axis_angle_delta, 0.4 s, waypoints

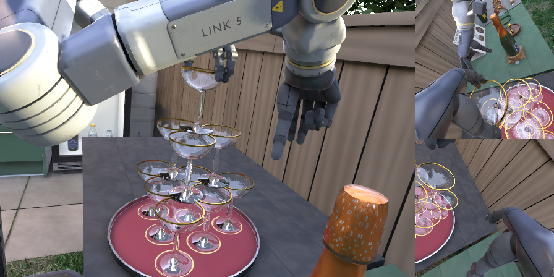R 440 -450 1015, 0 0 -100, 80 61 0, 96, tips 15 -12 123, 24 106 124, 6 106 125, -10 40 66, -22 39 59. L 367 -249 1098, 0 0 -100, -32 95 0, 89, tips 14 4 124, 24 -101 125, 6 -98 125, -10 -43 56, -22 -42 51. Base. Camera 137 -791 1141, 41 86 -30, 91 -39 13

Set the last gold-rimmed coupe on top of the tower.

right position: 0.0 0.0 0.0; thumb: 0.0 0.0 0.0; index: 0.0 0.0 0.0; middle: 0.0 0.0 0.0; ring: 0.0 0.0 0.0; little: 0.0 0.0 -0.1
left position: 1.5 2.3 3.8; rotation: 0.00 0.00 1.00 3.8; gripper: 9.6; thumb: 0.1 0.8 -0.1; index: 0.0 -0.5 -0.1; middle: 0.0 -0.8 0.0; ring: 0.0 0.3 0.5; little: 0.1 0.2 0.5
base: 0.0 0.0 0.0
